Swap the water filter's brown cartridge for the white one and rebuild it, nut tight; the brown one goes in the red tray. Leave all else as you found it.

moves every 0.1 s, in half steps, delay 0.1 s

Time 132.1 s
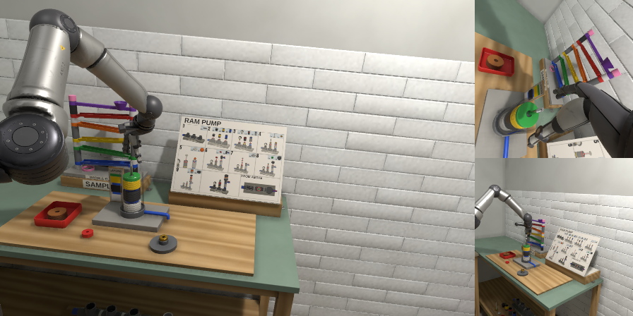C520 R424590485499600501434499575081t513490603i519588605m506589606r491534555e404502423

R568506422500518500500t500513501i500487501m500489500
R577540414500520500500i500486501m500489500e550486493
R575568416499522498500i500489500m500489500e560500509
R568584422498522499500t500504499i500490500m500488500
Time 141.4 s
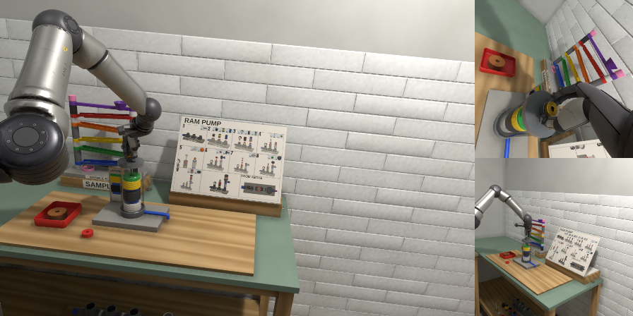C520 R423593485499600501432499574023t513522604i520558605m505558605r492536547e406503425

R499512498
R499512498
R499512498
R498512499
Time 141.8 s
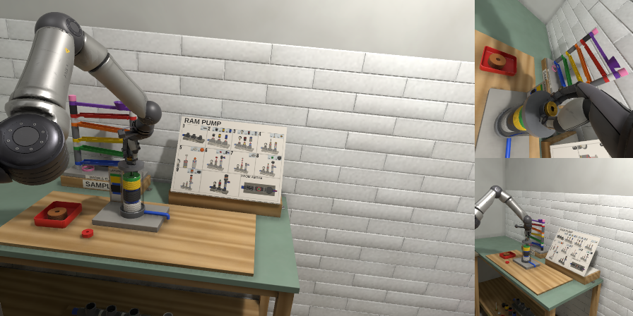C520 R423596485499600501432499574023t513522604i520558605m505558605r492536547e406504426

R498512499
R497512497
R499510496
R499510498
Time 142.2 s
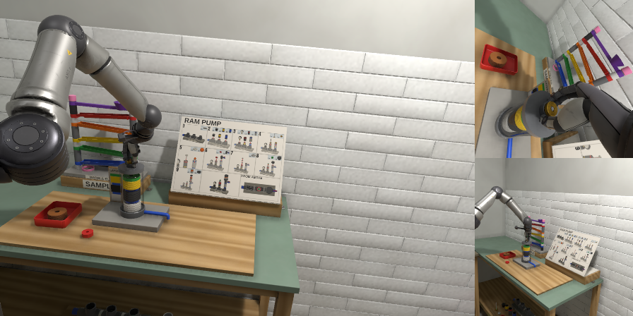C520 R423598485499600501432499574023t513522604i520558605m505558605r492536547e407505427

R499510498
R498512499
R499512498
R499510498
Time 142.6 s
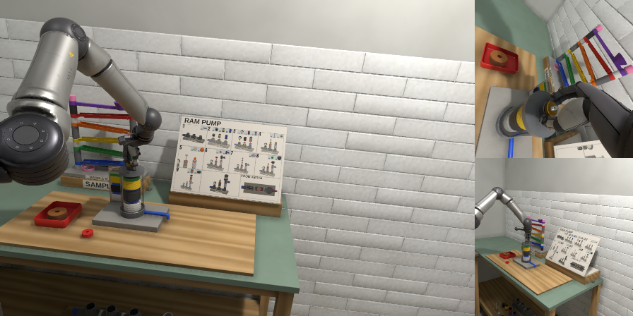C520 R423601485499600501432499574023t513522604i520558605m505558605r492536547e407506428

R499508498
Rt500504499i500497499m500497499
Rt499500500i500499500m500499500
Rt500499500i500502500m500502500
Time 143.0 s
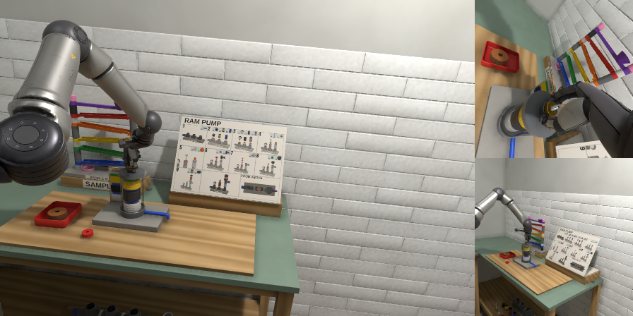C520 R423603485499600501432499574024t513522604i520558605m505558605r492536547e408507429

Rt500498500i500503500m500503500
Rt500497500i500504500m500504500
hold
Rt500497500r500499502
Rr500499504
Rr500500505
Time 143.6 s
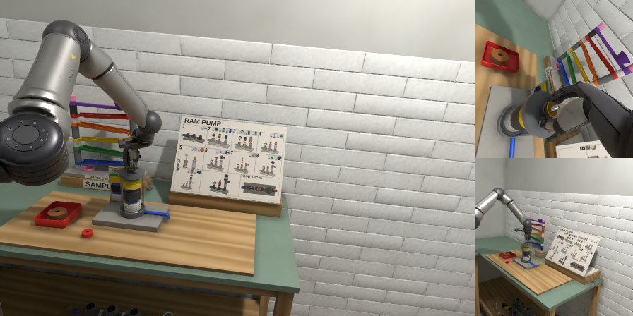C520 R423603485499600501432499574033t513517604i520562605m505563605r492535548e408507429

Rr500499505
Rr500499504
Rr500499503
Rr500500502
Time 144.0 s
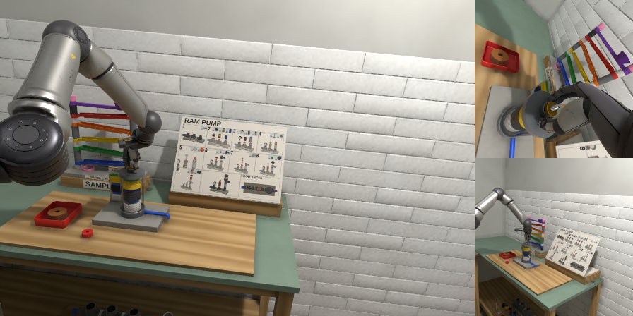C520 R423603485499600501432499574034t513516604i520562605m505563605r492534554e408507429

hold
R498484499t500498500i500502500m500502500
R498460499
R497434497t500496500i500504500m500504500
R498416494500498500500
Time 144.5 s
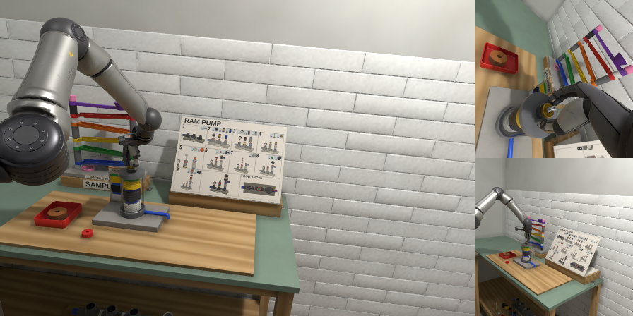C520 R423599485499600501432499574037t512515604i520564605m505564605r492534555e407506428

R490418486500496500500
R476436471500490500500
R456474450500486500500
R440514429500480500500
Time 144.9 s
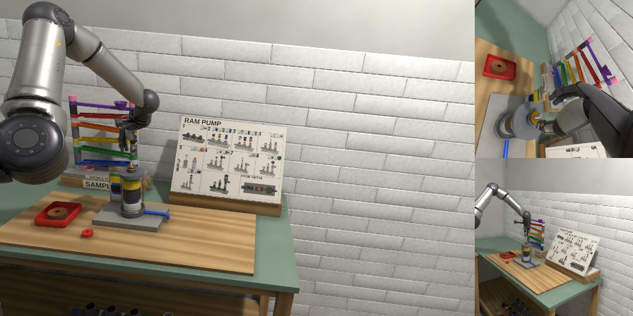C520 R420586482499600501430499571042t512512604i520567605m505567606r492534555e404500421

R432552421498478501500
R434580422498476501500
R440598431499476498500
R449610439499474498500
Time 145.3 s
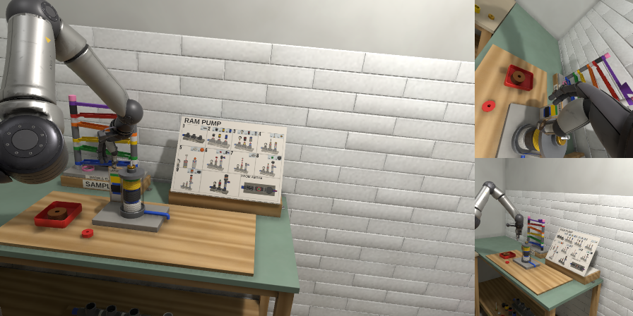C520 R409596469499600500421499561042t512512604i520567605m505567606r492534555e399498417

R453616446500474500500
R458622451500474500500
R464622458500476500500
R469622463499476498500
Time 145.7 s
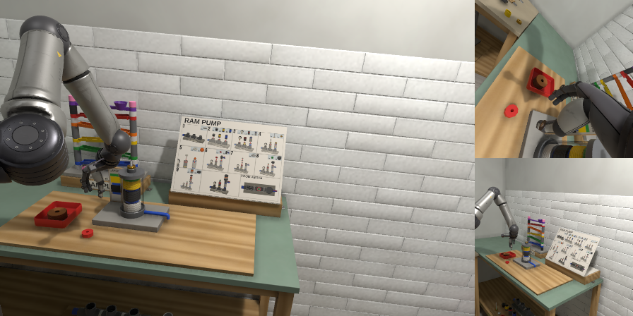C520 R401617460499600500412499548042t512512604i520567605m505567606r492534555e399506426

R475608469500480500500
R482584478500484500500
R488554487500490500500
R494526493
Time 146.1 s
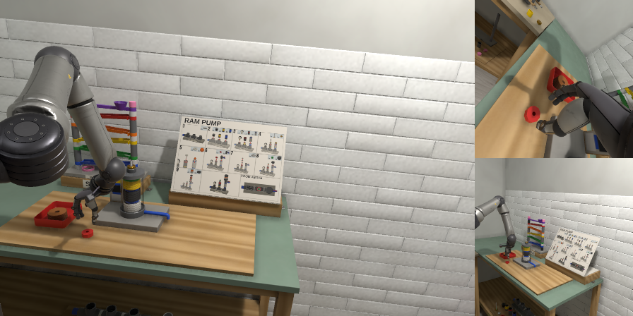C520 R397635455500600500407500537042t512512604i520567605m505567606r492534555e398521435

hold
R497500497
hold
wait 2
R501520498502498499500
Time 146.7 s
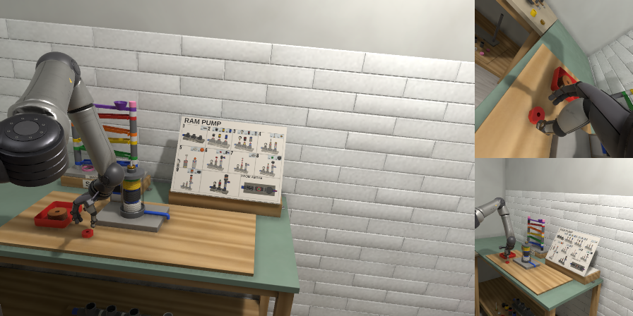C520 R397637454500600500407500536042t512512604i520567605m505567606r492534555e398524436

R503540497
R501550498
R500540500
R499524498
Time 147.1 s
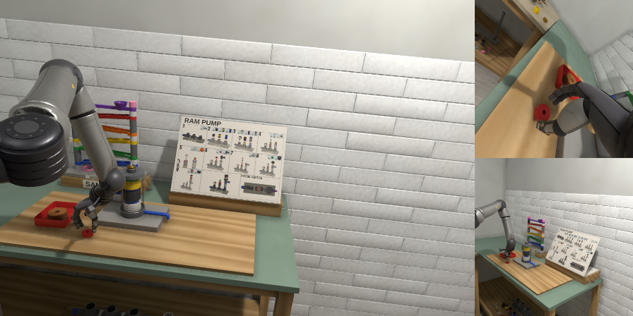C520 R397643454500600500406500535042t512512604i520567605m505567606r492534555e398530438

hold
hold
Rt500505500i500496500m500495500
Rt500513500i500488500m500488500
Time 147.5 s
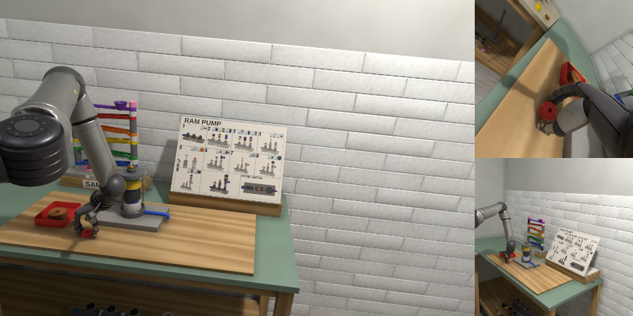C520 R397646454500600500406500535042t512512604i520567605m505567606r492534555e399533439

R498500499i500488500m500487500
Rt500502500i499499500m500498500
Rt501507498i499500499m500498498r500500499
Rt501513496i499498498m500496497r500500497
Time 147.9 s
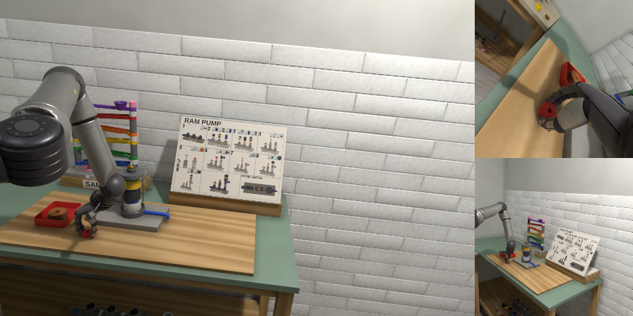C520 R397646454500600500406500535028t512518605i520558606m506559606r492534555e399532439

Rt501514496i499495498m500494497
Rt501513497i499493499m499492498
Rr500500498
Rr500500498
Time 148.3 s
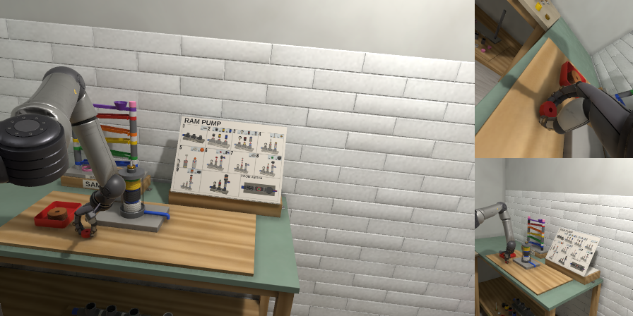C520 R397646454500600500406500535027t513521604i520559605m505560605r492534552e399533439

Rt500513497r500500498
hold
R500496500500498500500r500500498
R500476500500488500500
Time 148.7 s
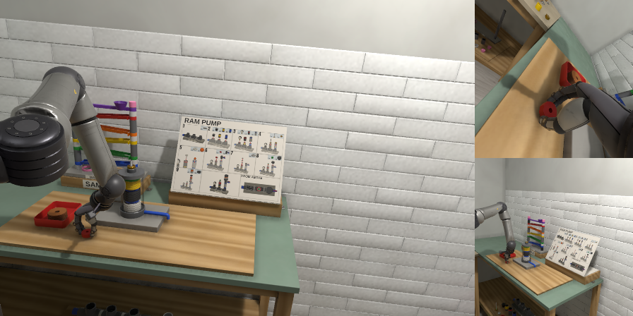C520 R397646454500600500406500535026t513520604i520559605m505560605r492534550e399533439

R500452500500472500500
R501422502500448500500r500501498
R503400505500426500500
R511384512500410500500
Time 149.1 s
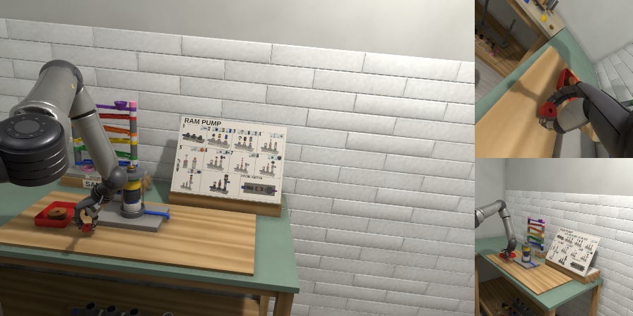C520 R397639455500600500402500521026t512520604i520559605m505560605r492534548e398527437

R517376518499402498500
R526376526499398498500
R532378535499398498500
R541386545499396498500
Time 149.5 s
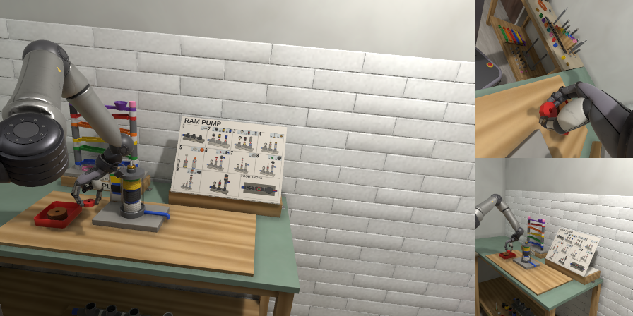C520 R400618458500600501407500464026t512520604i520559605m505560605r492535547e394518432

R547392554499396498500
R554402562500396500500
R560410569498400501500
R560426571498404501500
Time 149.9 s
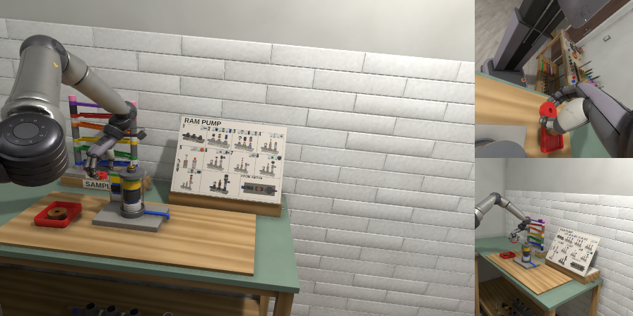C520 R408599467500600501446501416026t512520604i520559605m505560605r492535547e394516431

R559440567499414498500
R547458554500432500500
R533472539500452500500t499513497r499501500e508530516
R518486520500474500500
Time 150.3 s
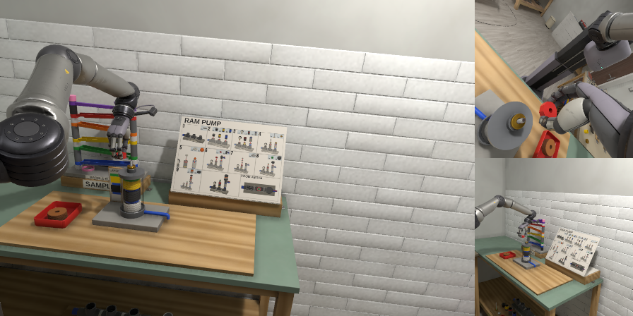C520 R418587479500600500497500400026t512520604i520559605m505560605r492535547e400521435

R506494509502488499500
R501498502502496499500
hold
hold
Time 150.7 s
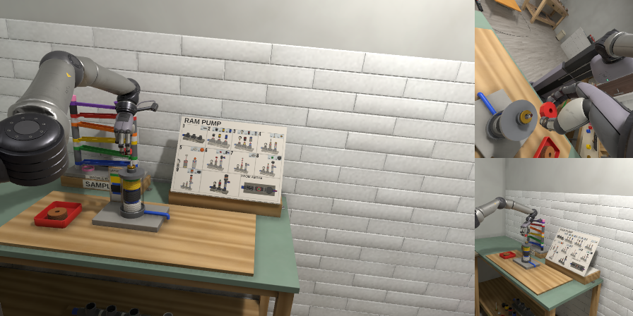C520 R421586483500600500509500400026t511520604i519558605m505560606r491536547e400524437

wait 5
R499496496t502513497i500495499
R501496496
hold
hold
